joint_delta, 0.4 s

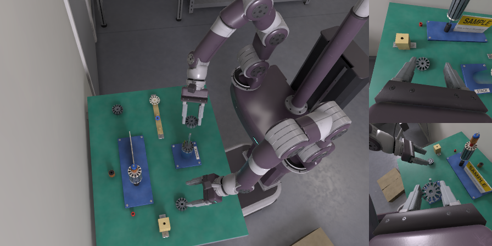R joints 9 -8 34 128 82 44 37, 360 -81 221, 33 64 -69, 89 -46 0, 47. L joints 3 6 64 105 150 43 4, 448 133 80, 68 -30 -67, -40 -92 1, 70. Torso joints 675. Base. Camera 696 417 1225, -26 -43 -86, -91 40 8

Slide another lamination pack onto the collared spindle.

R498501500499502500500490 L523539505456507503492500 B500500500
